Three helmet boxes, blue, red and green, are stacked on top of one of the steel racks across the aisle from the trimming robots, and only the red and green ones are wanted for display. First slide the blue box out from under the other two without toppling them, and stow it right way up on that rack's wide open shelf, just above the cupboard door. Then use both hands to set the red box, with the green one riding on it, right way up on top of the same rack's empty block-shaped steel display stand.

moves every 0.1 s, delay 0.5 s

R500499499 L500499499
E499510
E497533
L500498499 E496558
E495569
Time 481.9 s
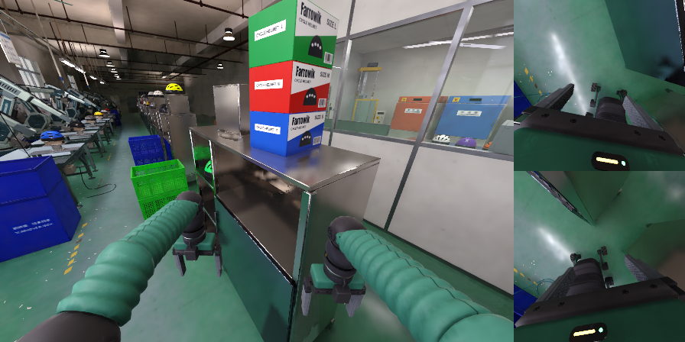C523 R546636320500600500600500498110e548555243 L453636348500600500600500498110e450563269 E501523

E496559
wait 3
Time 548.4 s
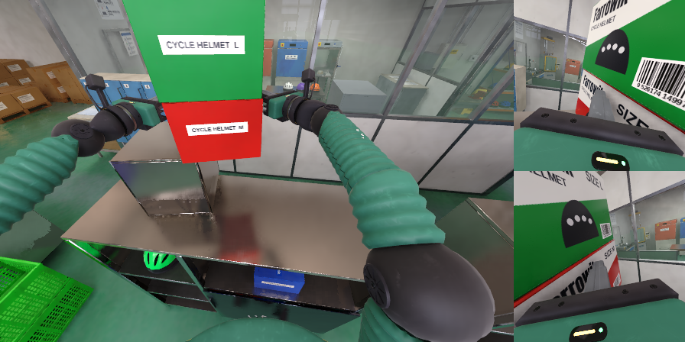C542 R492546395440500580580500560000e539553263 L430545385532500595595501468000e399567245 E500541

R434494486501494501500 L461496491501501500500
R434495486501494502500 L461496491501501500500
R436495487501494502500 L463496491500501501500
R446495487501494501500 L473496493
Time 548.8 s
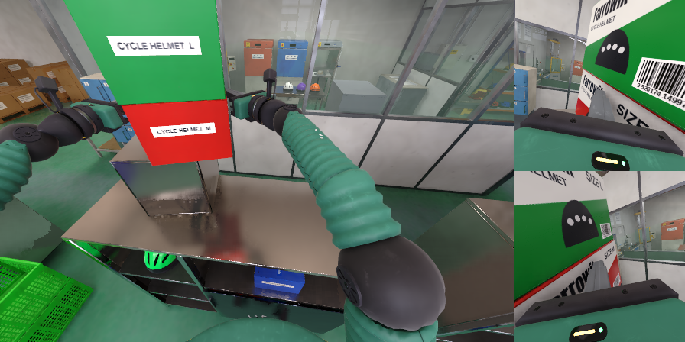C542 R468546395437500578578499563000e532556266 L407545382530500595595500470000e393574243 E500541

R458495487 L485496496501502500500
R475495488 L501496498501502500500
R487495489500496502500
hold
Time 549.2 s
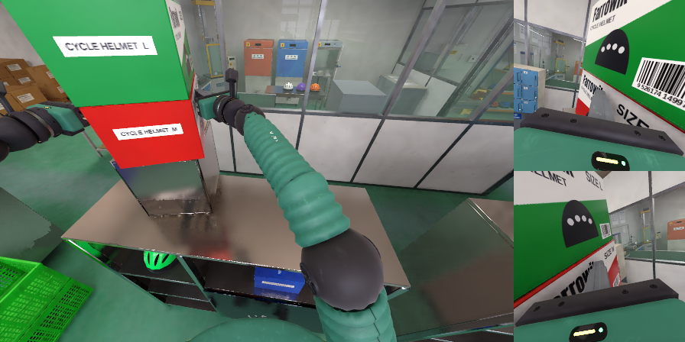C542 R445546393435500576576499565000e521563271 L384545378527500596596500473000e389579246 E500541

hold
hold
hold
hold
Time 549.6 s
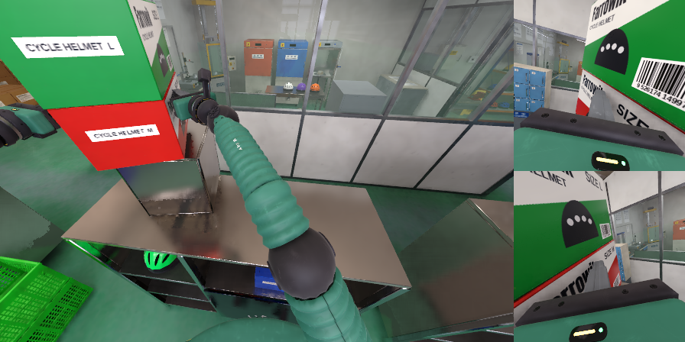C542 R434546392434500575575499566000e517567273 L373546376526500597597501474000e390581247 E500541

L515496500
hold
hold
hold
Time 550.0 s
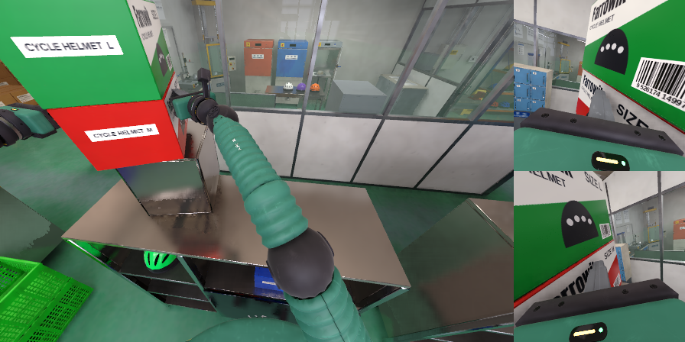C542 R434545392434500575575499566000e516567274 L373545376525500597597501475000e388581247 E500541

B500502498
B501504496
B501505495
B501506494
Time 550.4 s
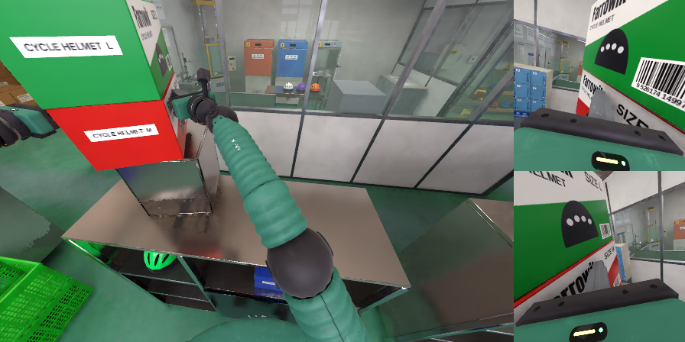C542 R434545392434500575575499566000e516567274 L373546376525500597597501475000e388581247 E500541

B502507493
B502508492
B502509491
B502509490
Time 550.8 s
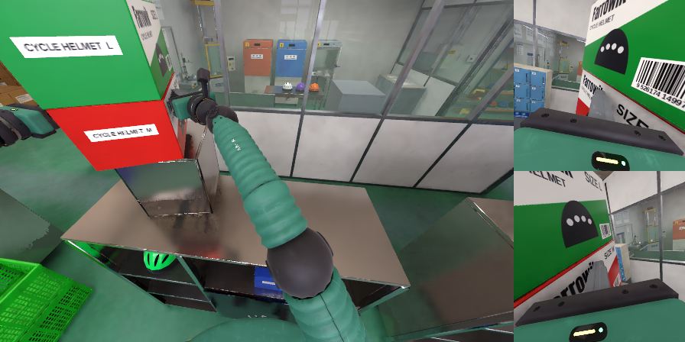C542 R434545392434500575575499566000e515567274 L373545376525500597597501475000e387581248 E500541

B502509490
B502510490
B502510490
B502509491
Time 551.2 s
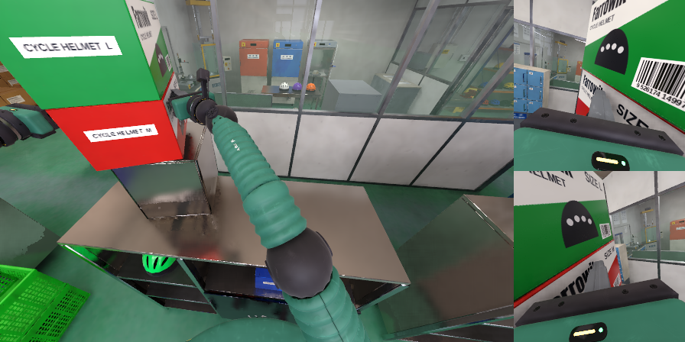C542 R433545392434500575575499566000e515568274 L373546376525500597597501475000e388581248 E500541

B502508491
B502508492
B501507493
B501506494
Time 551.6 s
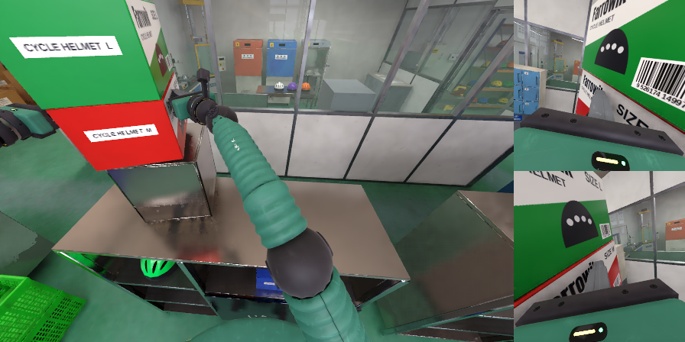C542 R434545392434500575575499566000e515567274 L373545376525500597597501475000e388581248 E500541

B501504496
B501503497
hold
B500501499
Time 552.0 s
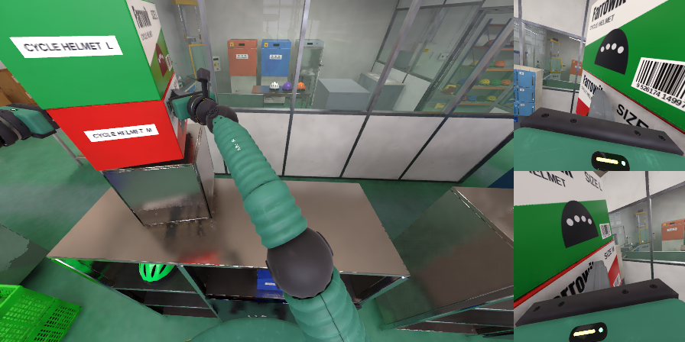C542 R434545392434500575575499566000e516567274 L373546376525500597597501475000e388581248 E500541

B500503497
B501505495
B502507493
B502508491
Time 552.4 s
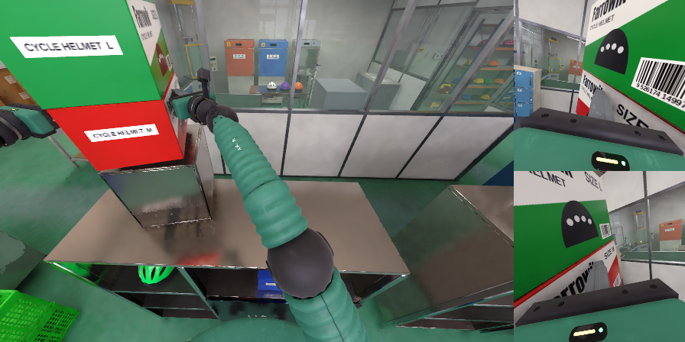C542 R434545392434500575575499566000e516567274 L373546376525500597597501475000e389581247 E500541

B502509491
B502508493
B501506494
hold
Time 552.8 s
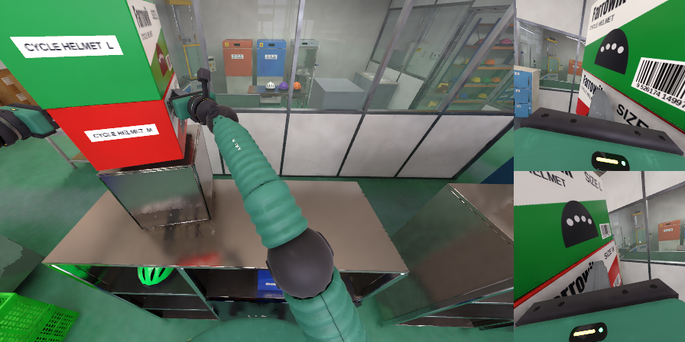C542 R434545392434500575575499566000e514567274 L373545376525500597597501475000e387581248 E500541

hold
hold
hold
hold
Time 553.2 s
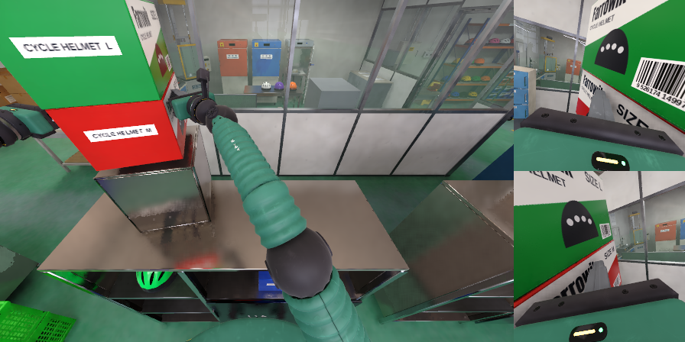C542 R433546392434500575575499566000e516567273 L373546376525500597597501475000e388581247 E500541

hold
hold
hold
hold
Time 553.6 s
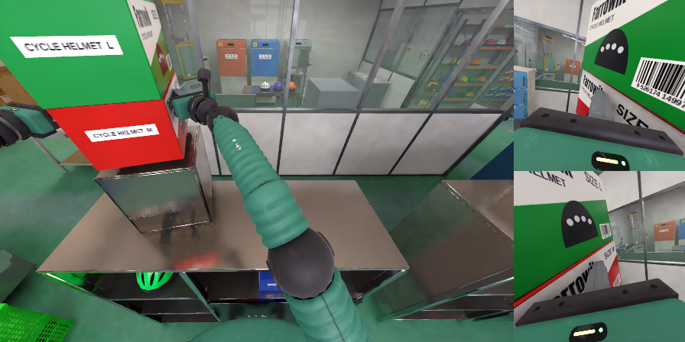C542 R434545392434500575575499566000e517567274 L374545376525500597597501475000e389581247 E500541

hold
hold
hold
hold
